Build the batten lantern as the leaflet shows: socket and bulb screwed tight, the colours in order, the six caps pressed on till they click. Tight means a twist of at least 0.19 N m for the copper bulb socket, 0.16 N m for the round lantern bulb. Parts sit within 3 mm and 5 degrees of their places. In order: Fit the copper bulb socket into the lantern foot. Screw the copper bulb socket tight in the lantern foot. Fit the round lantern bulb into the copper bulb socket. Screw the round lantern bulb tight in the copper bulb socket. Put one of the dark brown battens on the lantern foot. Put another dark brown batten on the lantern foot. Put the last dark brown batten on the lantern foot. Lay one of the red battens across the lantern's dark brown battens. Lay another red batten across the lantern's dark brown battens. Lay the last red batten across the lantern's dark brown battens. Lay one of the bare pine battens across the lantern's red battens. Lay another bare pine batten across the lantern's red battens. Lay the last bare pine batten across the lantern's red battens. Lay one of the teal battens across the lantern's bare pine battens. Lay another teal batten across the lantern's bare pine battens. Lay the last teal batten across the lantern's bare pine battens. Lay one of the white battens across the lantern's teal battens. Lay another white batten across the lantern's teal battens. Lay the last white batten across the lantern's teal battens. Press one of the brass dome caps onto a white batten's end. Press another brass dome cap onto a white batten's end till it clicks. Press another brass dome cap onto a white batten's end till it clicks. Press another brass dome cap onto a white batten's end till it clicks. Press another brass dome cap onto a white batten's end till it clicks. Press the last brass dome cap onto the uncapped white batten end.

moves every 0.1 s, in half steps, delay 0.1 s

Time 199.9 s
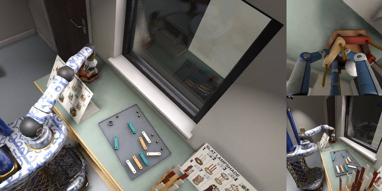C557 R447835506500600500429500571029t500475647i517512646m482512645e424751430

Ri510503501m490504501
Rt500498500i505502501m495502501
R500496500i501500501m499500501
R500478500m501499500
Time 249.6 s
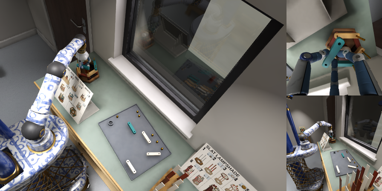C557 R433814503500600499525501597021t500477646i514509645m486509645e415736425

hold
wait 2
R502500499
hold
hold
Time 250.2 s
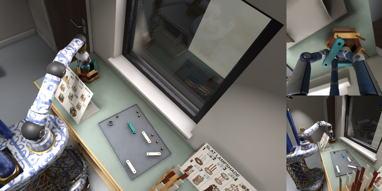C557 R434814502500600500525500597021t500477646i514509645m486509645e415736425

R501498498
hold
hold
R497502497
R495504497500502500500
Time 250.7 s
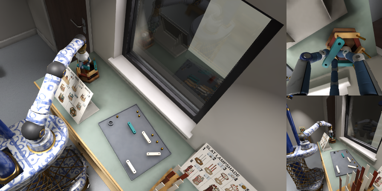C557 R434814502500600500525500597021t500477646i514509645m486509645e415736424

R497506497
R500510500
R500512500
R500512500
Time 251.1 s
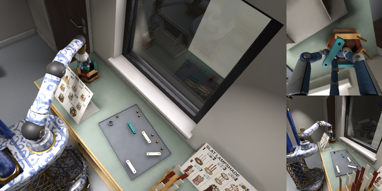C557 R433815502500600500526500597021t500477646i514509645m486509645e415735424

R501508498
hold
hold
R500524500
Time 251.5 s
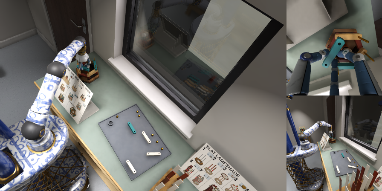C557 R433817502500600500526500597021t500477646i514509645m486509645e415736425

R500550500
R500554500
R501544498
R501524498
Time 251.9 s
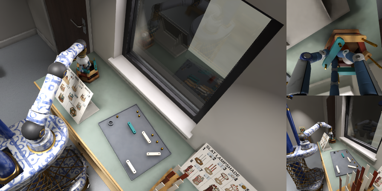C557 R433826502500600500526501597021t500477646i514509645m486509645e416739426

hold
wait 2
Rt500503499i501498500m500498500
Rt500499500i499500500m500499500
Ri501500500m499500500
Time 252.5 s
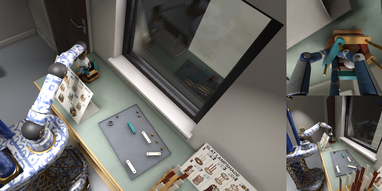C557 R433829502500600500526500597022t500477646i514509645m486510645e416740427

Rt500498500i502500500m498500500
Rt500498500i503501500m497501500
Rt500497500i504501500m497501500
Rt500494500i510504501m490504501
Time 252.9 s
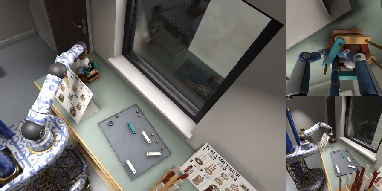C557 R433829502500600500526500597026t500475647i515511645m485511645e416740427

Rt500496500i510504501m489504501
Rm492503501
hold
R500488500
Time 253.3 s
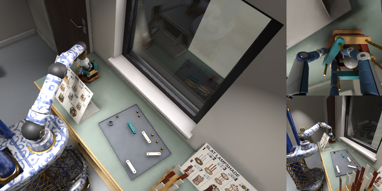C557 R433829502500600500526500597043t500470647i525515646m475515646e416740426

R500468500
R503444495500502500500
R512420485
R534432464500506500500
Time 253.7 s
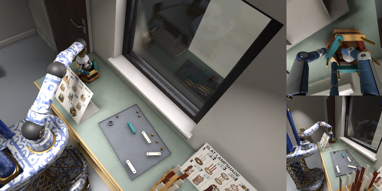C557 R434820501500600500527500596044t500470647i526515646m474515646e415737425

R562470438500514500500
R579500421498518499500
R582514414498518499500
R582520414500518500500
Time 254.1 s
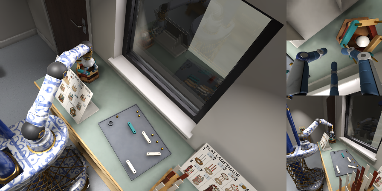C557 R448814487500600500537500593044t500470647i526515646m474515646e420725416

R584522417500518500500
R584522417498518499500
R582522416498518499500
R582522414498518499500
